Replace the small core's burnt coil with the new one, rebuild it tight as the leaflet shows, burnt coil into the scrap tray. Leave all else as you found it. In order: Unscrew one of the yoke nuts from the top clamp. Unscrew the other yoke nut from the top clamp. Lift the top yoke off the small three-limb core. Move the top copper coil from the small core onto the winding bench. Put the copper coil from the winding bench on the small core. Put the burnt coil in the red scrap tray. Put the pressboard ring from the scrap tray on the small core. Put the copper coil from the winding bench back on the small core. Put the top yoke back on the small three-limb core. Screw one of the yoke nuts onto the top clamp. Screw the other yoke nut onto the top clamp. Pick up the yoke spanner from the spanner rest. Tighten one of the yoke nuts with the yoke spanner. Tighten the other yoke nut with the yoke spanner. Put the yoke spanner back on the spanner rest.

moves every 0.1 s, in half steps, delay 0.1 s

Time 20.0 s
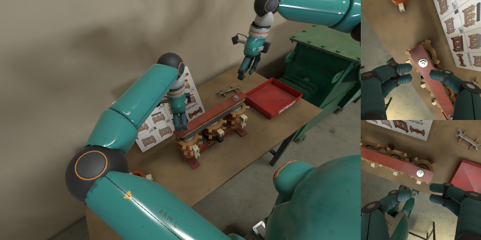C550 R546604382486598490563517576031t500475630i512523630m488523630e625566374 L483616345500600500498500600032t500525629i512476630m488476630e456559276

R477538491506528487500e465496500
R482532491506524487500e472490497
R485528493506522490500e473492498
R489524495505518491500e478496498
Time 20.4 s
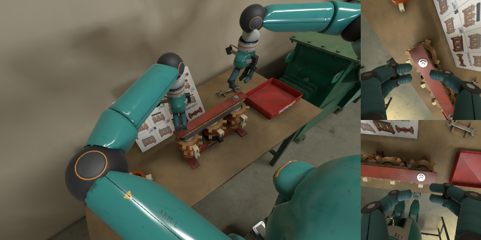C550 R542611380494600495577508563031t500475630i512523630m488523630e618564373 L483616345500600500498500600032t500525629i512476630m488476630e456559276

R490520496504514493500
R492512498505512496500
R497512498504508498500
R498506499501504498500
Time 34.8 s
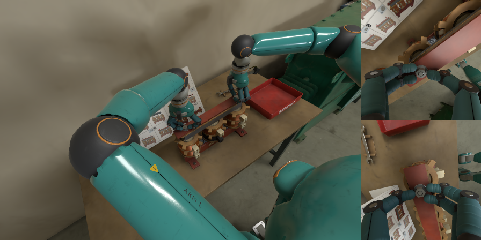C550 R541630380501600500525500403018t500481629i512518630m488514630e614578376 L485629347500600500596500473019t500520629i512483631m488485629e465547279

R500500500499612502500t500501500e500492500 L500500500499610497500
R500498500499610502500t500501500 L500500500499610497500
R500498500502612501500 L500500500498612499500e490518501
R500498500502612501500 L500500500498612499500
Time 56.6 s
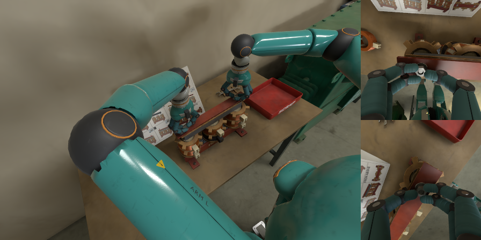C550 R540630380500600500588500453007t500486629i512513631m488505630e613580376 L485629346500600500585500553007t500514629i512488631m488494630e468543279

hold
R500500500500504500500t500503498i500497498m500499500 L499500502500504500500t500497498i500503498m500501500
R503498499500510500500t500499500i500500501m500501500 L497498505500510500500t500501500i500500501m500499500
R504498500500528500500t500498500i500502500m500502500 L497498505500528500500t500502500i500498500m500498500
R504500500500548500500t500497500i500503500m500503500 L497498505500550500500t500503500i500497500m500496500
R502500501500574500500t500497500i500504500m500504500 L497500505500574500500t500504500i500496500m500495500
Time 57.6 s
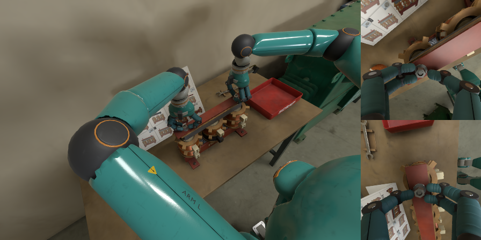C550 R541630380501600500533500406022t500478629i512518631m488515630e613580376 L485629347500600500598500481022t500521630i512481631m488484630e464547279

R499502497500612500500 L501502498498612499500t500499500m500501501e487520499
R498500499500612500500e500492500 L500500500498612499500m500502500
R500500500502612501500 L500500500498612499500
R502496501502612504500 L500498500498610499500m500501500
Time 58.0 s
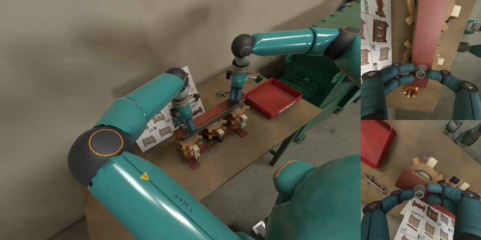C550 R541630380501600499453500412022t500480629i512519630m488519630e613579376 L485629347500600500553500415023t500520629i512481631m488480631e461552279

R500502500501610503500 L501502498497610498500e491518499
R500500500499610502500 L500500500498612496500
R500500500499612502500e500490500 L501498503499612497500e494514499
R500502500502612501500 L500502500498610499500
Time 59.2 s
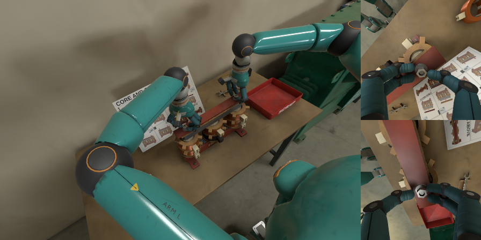C550 R541629380500600500482499598022t500480629i512519630m488519630e614576375 L485628347500600500406500533022t500520630i512481631m488481631e456563278

R500498500501610503500 L500498500499612497500
R500502500499610502500 L500500500498612499500e497510501
R500502500500612500500e498490499 L500500500498610499500
R500500500502584501500 L500500500498582499500
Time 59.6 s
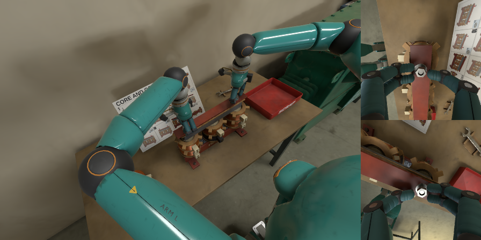C550 R541629380500600500559500580022t500480629i512519630m488519630e614574375 L485628347500600500461500592022t500520630i512481631m488481631e455565278

R500498500502538501500 L500500500500538500500
L500500500500510500500
L500500500
R500500500500500500500
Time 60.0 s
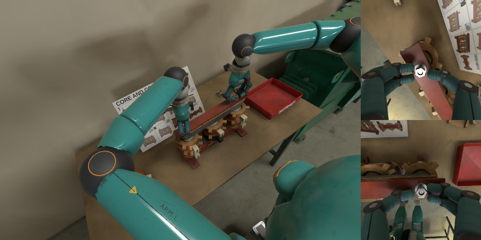C550 R541629380500600501585500553022t500480629i512519630m488519630e614573375 L485628347500600500497500600022t500520630i512481631m488481631e455566279

hold
Rt500501500m500499500 Li500501500m500501500
Rt500506500i500495500m500495500 Lt500495500i500506500m500505500
R500500500500496500500 L500500500500496500500
Rm500495500 Li500506500m500505500
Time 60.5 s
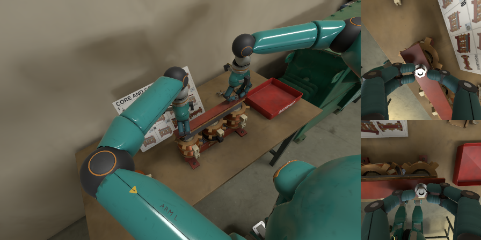C550 R541629380500600501585500553017t500483630i512517630m488516631e614573375 L485628347500600499497501600018t500518630i512483631m488483631e455566279

R500500500500496500500t500498500i500495500m500495500 L500500500500496500500t500497500i500506500m500505500
R500500500500494500500i500495500m500495500 L500500500500494500500t500502500i500501499m500505500
R500502500500492500500i500501500m500495500 L500500500500492500500m500505500
R500502500498490499500i500501500m500495500 L500500500500490500500m500505500
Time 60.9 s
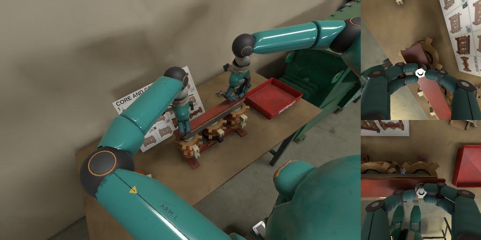C550 R541629380500600501583500556013t500482630i512513631m488511631e614573375 L485628347500600499493501600012t500516630i512486632m488489631e455566279

R498500499498486499500t500503499i500498499m500499499 L500500500502486501500m500505500
R498500499500474500500t500505498i500495498m500498498 L500500500502474501500t500498499i500502499m500501499
R498500499500458500500t500507496i500493497m500496496 L500500500500458500500t500495498i500503499m500502498
R498500499500432500500m500496497 L499500502500432500500t500493497i500505498m500503497e504488500
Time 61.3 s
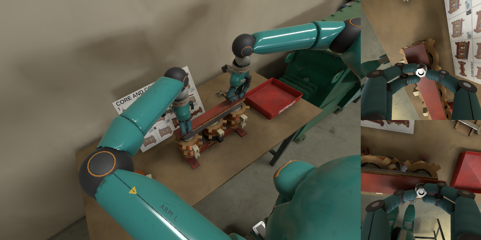C550 R541629380500600500573500568010t500485629i512513631m488510631e614574375 L485628347500600500477500597011t500517629i512487630m488492631e455566278

R498498499499402497500t500505498i500493497m500495497 L499500502502402501500t500495498i500503499
R497498501499384497500 L500500500501386503500i500504498m500504498e505482499
R497498501498380499500i500493497 L501500498502380501500t500495498i500505498
R497498498498378499500e502502501 L501498498502378501500m500505498
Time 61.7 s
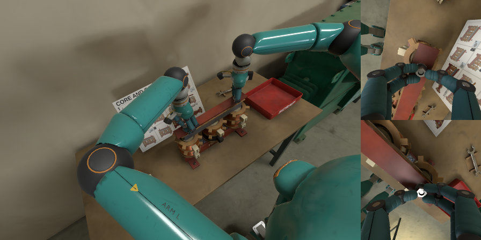C550 R541630380500600500509500600009t500486628i512513631m488510630e614575375 L485629347500600500419500558009t500515629i512487630m488492630e456563278

R497498498498378499500 L499498497502378501500t500493497i500505498e504484498
R495498497498378499500 L501500498501380503500
R497498498500378500500 L502500497501380503500e507482500
R498498496501378498500 L502500497502380501500
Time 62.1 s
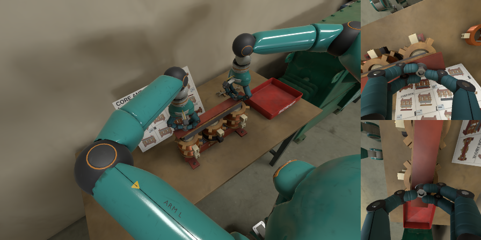C550 R541630380500600499428500570008t500485629i512512630m488509630e614576376 L484628347500600500404500473008t500515630i512488630m488493631e457561278

R498498496499378497500 L502500497502380501500e509480501
R496498495499378497500 L504500498502378501500
R499498494498378499500 L506498499502378501500
R499498494498378499500 L506498499502380501500e511480502
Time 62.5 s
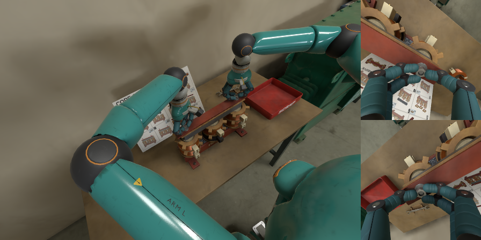C550 R541629381500600500401500488008t500485629i512512630m488508630e614578376 L484628347500600500461500408008t500515629i512488630m488493631e458557278

R499498494499378497500 L506498499503380502500
R499498494501378498500e496498500 L504498500502380504500e513478501
R499498494498378499500 L504498500502380501500
R500498496498378499500t500506497i500495498m500498498 L503498502502380501500e516478505
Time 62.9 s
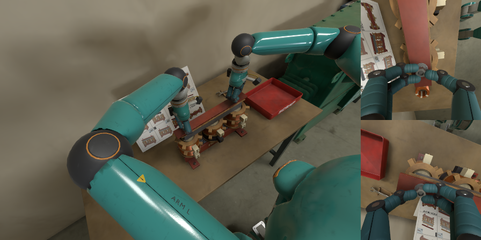C550 R540629380500600500447500415008t500485629i512511630m488508630e614579376 L484628346500600500547500412008t500515629i512488630m488493631e460553278

R500498496499380497500 L503498502503380502500
R500498496501380498500 L503498502502378504500e520474505
R500498496498378499500 L502498504502378501500
R502498497498378499500 L502498504502380501500e520476505
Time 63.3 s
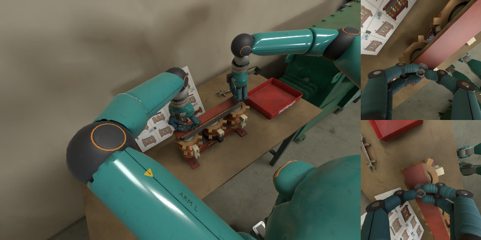C550 R540629380501600500532500405008t500485629i512511630m488508630e613580376 L484628346500600500598500481008t500515629i512488631m488493631e463548278

R502498497499378497500 L501498503503380502500
R501498498501410498500e500496500 L501498503501410503500
R501498498500458500500 L500498504499458502500
hold
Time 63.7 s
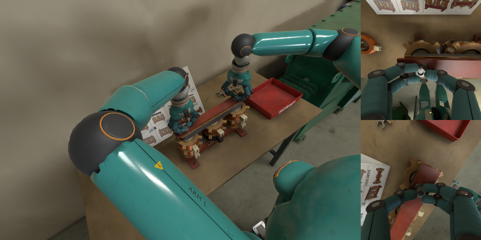C550 R541629380501600500587500451008t500485629i512512631m488508630e613581376 L485628346500600499586501551008t500515629i512488631m488492631e467544279

hold
R500500500500500500500 L500500500500500500500
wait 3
Li500506496
R500500500500502500500t500503498i500497498m500499499 L499500502500504500500t500497498i500504498m500502498
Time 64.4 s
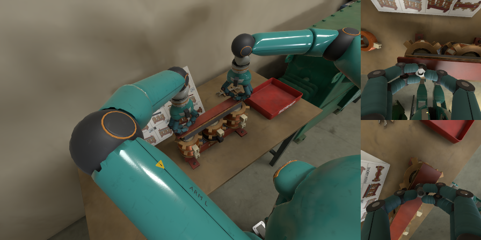C550 R540629380500600500588500453008t500485629i512512631m488508630e613580376 L485628346500600499585501553008t500515629i512487631m488492631e467543280

R501498498500508500500t500501500i500499500m500499500 L498498503500508500500t500499500i500501500m500501500
R501498498500522500500t500499500i500501500m500501500 L498498503501522498500t500501500i500499500m500499500
R501498498500544500500t500497500i500503500m500503500 L498498503501544498500t500503500i500497500m500497500
R501500498500568500500t500496500i500504500m500504500 L499500502500570500500t500504500i500496500m500496500
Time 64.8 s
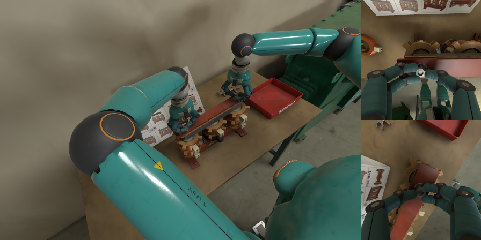C550 R541629380501600500582500443011t500483629i512513631m488509631e613580376 L485628347500600500591500543010t500516630i512486631m488491632e467544279

R502500501502592501500t500495500i500506500m500509500 L499500502498592499500t500507500i500494499m500490499e488516500
R502500501501606503500t500495500m500508500e503494499 L502500501498606499500t500504500i500496500m500489499
R500500500501610503500t500497500 L502500501498610499500t500501500m500490499
R500498500501612503500t500501500m500503500 L501500498499612497500m500496500
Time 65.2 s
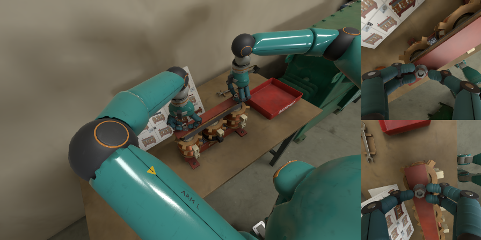C550 R541629380500600500527500404023t500478629i512518631m488517630e613580376 L485628347499600500597501475023t500521630i512481631m488482631e464547279

R500504500500612500500e500496500 L498504499498612496500m500501500e485524498
R499500502502612501500 L499500502498612499500m500502500
R499498502502612501500 L502498501498612499500
R500500500501612503500t500501500e503494499 L501502498498610499500e489518498
